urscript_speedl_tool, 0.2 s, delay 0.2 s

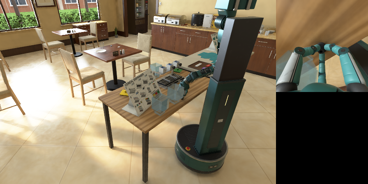R 416 845 1338, -6 100 -4, 85 3 -52, 15, tips 0 -15 152, 14 8 153, -15 8 152. Base. Camera 1613, -1 51 86, 100 2 0

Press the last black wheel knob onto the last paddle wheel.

speedl(in_tool([0.000, 0.000, 0.000, 0.00, 0.00, 0.00]), a=5)
rq_move(254)
set_thumb([0.000, -0.024, 0.015])
set_index([0.029, 0.014, 0.019])
set_middle([-0.028, 0.020, 0.024])
set_base([0.000, 0.000, 0.00])
